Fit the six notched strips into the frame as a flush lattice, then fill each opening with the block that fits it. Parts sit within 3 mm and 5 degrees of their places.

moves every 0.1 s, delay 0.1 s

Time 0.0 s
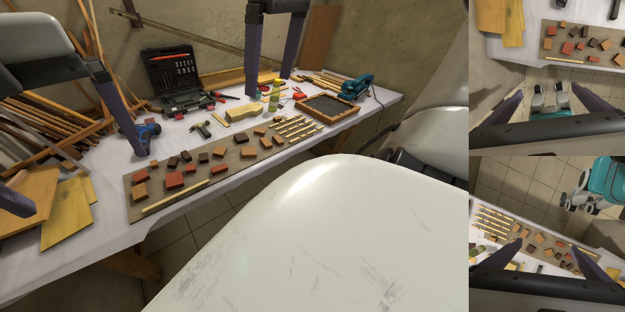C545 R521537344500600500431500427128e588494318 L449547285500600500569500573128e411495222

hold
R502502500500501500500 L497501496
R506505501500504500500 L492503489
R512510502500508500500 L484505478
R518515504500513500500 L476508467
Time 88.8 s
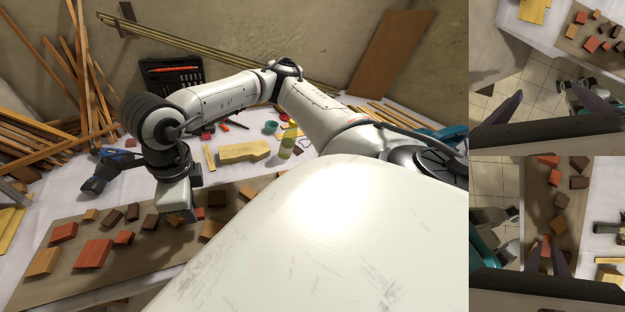C545 R480596295499600500483500599024e538536347 L396563214500600500569500573128e395525145

R546501527
R541501533
R536500538501499499500
R536500538
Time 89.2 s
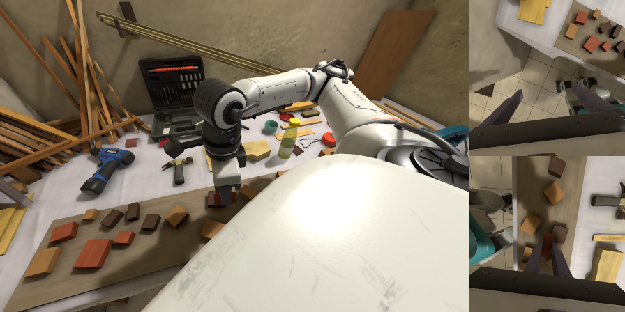C545 R498596308499600500482500598024e567537344 L396563214500600500569500573128e395525145

R539500536500499499500
R542500532
R545500527
R548500522501499499500
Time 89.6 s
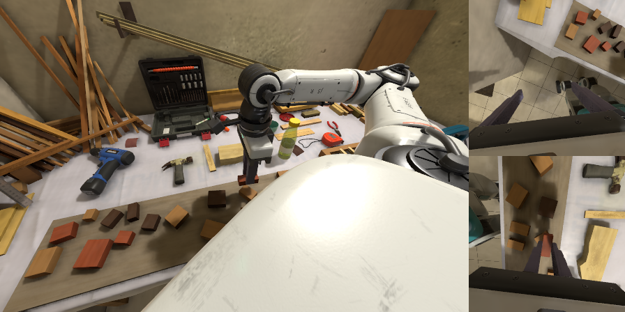C545 R516596323500600499481501598024e593536331 L396563214500600500569500573128e395525145

R550500518e548498455
R551500514e544501451
R552500509e538502447
R553500503500499499500e532502444
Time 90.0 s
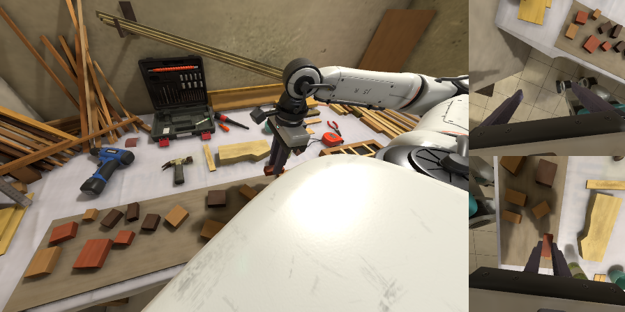C545 R538596330500600500480500598024e613536308 L396563214500600500569500573128e395525145

R553500499
R552500501500499499500
R551499506
R551500512500499499500e509503461
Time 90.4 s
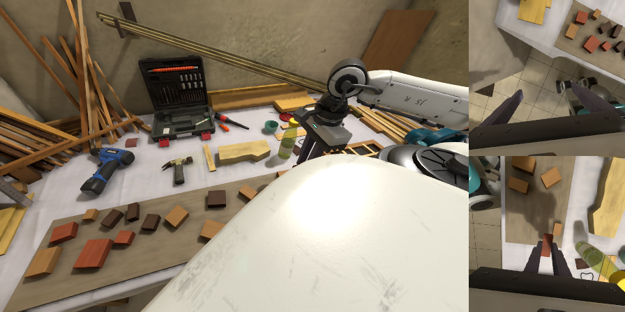C545 R561596331500600500479500598024e622537284 L396563214500600500569500573128e395525145

R551500516e504505471
R550500517501499499500e502502477
R550500517e501499483
R551500517500499499500e501500489
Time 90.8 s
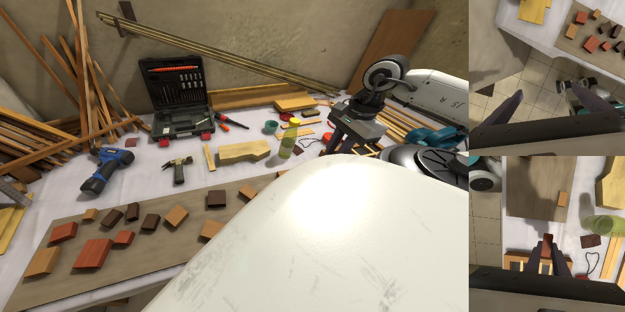C545 R583596337500600500477500597024e623538273 L396563214500600500569500573128e395525145

R551500516e500500495
R551500516500499499500e501498497
R551500516501499499500e501497500
R550499516501499499500e500498504
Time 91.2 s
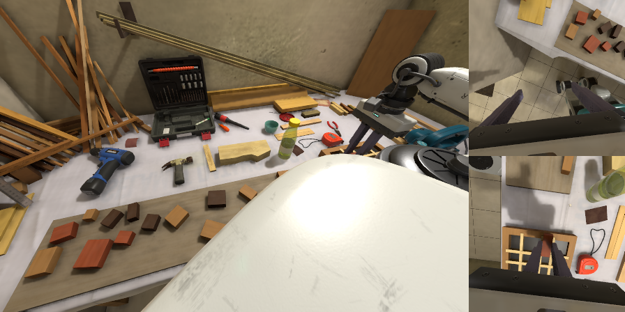C545 R606596344499600499476501597024e623537271 L396563214500600500569500573128e395525145

R549500515e500498508
R546503513500499499500e499500510
R540506511
R523509508501499499500
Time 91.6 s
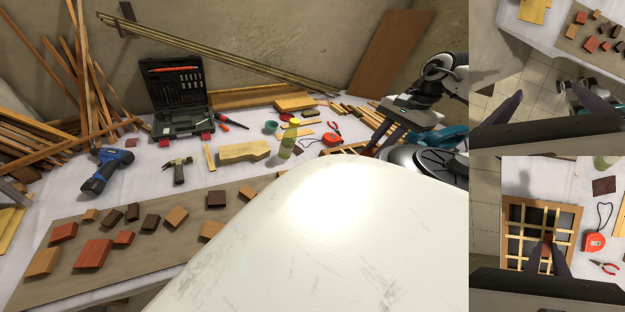C545 R627597349499600499475500597024e623537275 L396563214500600500569500573128e395525145

R508512504
R501508502
hold
R499500501
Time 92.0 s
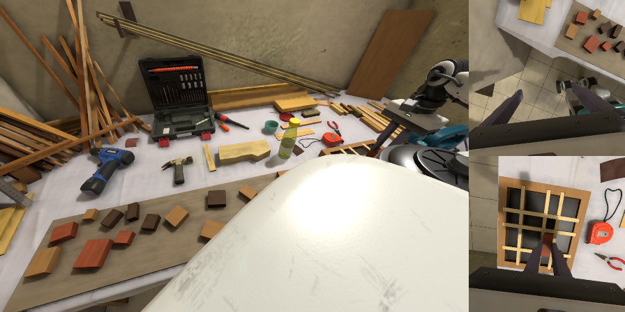C545 R631600351500600500475500597024e623538276 L396563214500600500569500573128e395525145

hold
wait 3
R500502501
R500503501
R501505501
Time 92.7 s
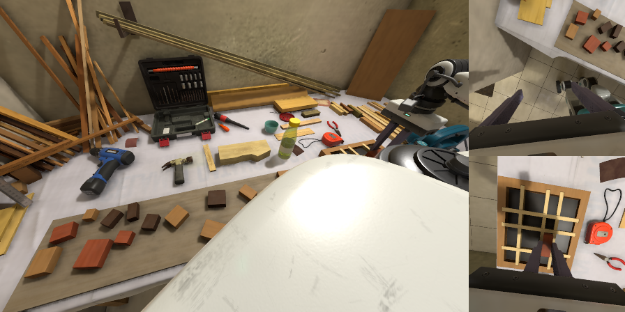C545 R631601351500600500475500597024e623538276 L396563214500600500569500573128e395525145

R500506501
R500506500
R500505500
R500506500
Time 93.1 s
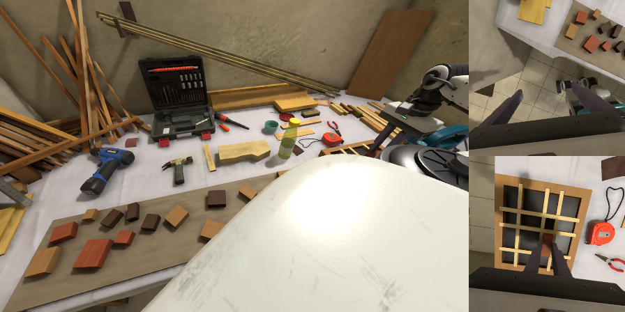C545 R631603351500600500475500597024e623539276 L396563214500600500569500573128e395525145

R500508500
R500508500
R500506500
hold
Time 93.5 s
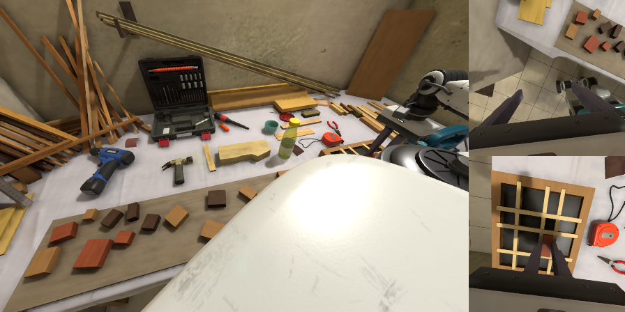C545 R631607351500600500475500597024e623539276 L396563214500600500569500573128e395525145

R500501500
hold
hold
R500501500500500500510
R500501500500500500509
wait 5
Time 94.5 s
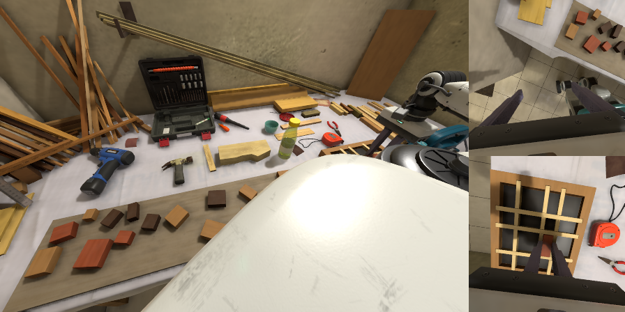C545 R631607351500600500475500597033e623539276 L396563214500600500569500573128e395525145

hold
R500495500
R500487500e500499500
R500485500e500499500
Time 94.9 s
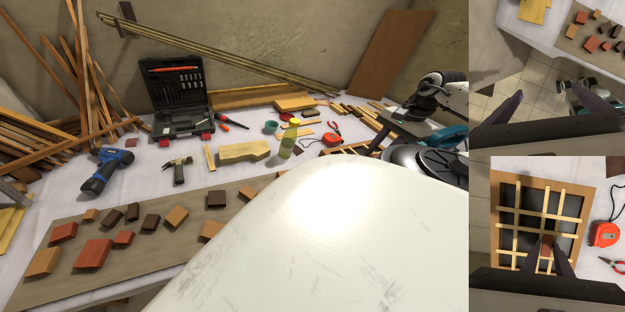C545 R631605351500600500475500597033e623539276 L396563214500600500569500573128e395525145

hold
hold
R500500500
hold
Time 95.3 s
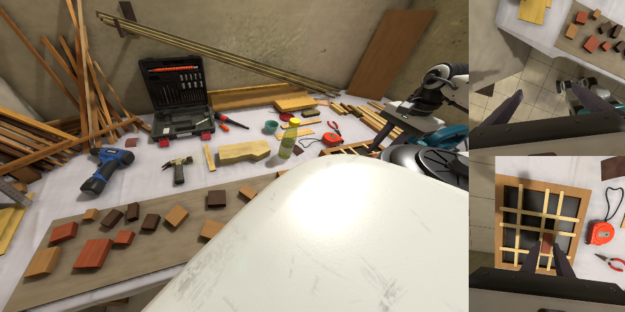C545 R631602351500600500475500597033e623539276 L396563214500600500569500573128e395525145

R496497499
R489494497
R477493495500501500500
R462494491
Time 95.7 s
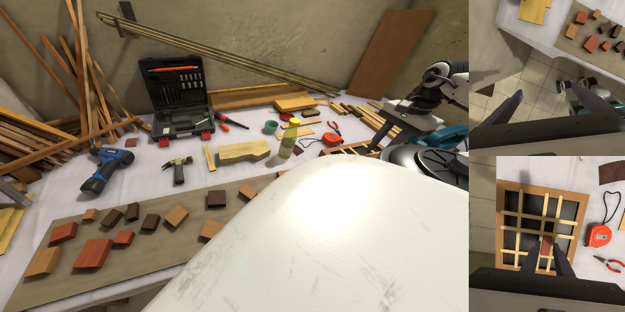C545 R626600350500600500475500597033e623538275 L396563214500600500569500573128e395525145

R451497489500502500539e501501491
R447499488e500505494
R447500487e500504498
R446500486500502501500e500500501
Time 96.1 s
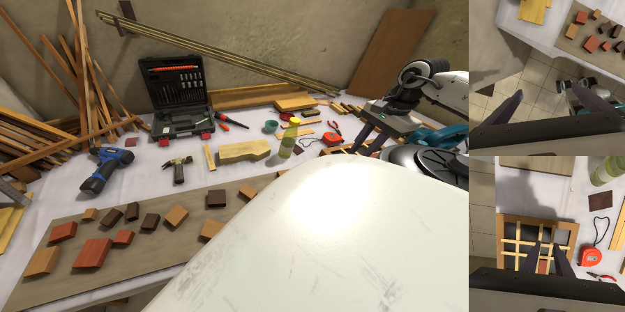C545 R604599345501600501477499597047e623539272 L396563214500600500569500573128e395525145

R446501486e499501508
R446500486499501501500e499503513
R446500486499501501500
R446501485500502501500
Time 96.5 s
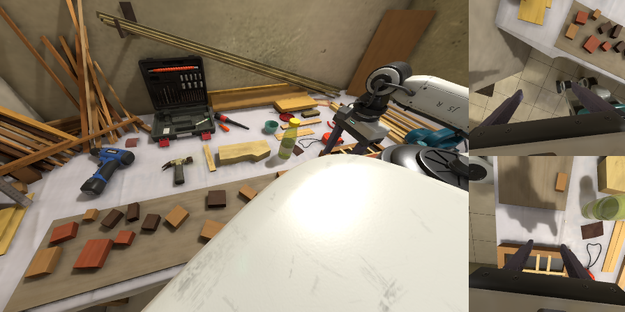C545 R580600339501600501479500598072e622539277 L396563214500600500569500573128e395525145

R447501484500502501500e496500526
R447500484e493501534
R447500487499501501500e489498542
R446500490499502501500e484499550
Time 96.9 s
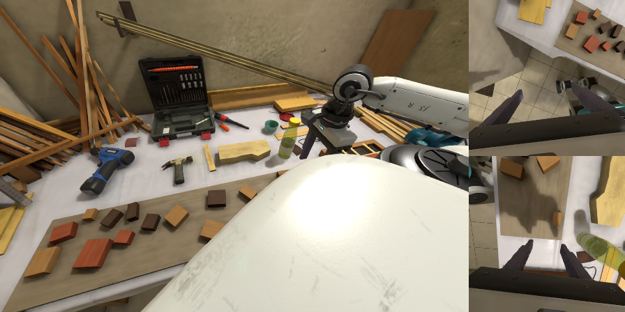C545 R557600332501600501481500598072e620538292 L396563214500600500569500573128e395525145

R446500493
R445500494500502501500
R445499493
R446500488500502501500
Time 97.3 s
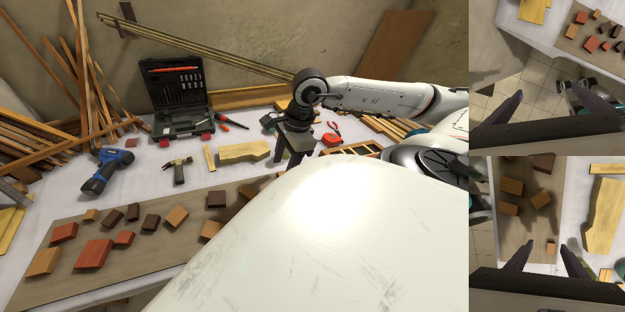C545 R533600329501600501484500599072e606537317 L396563214500600500569500573128e395525145

R448500483
R450500478500501501500
R452500473499501501500
R454500469499502501500
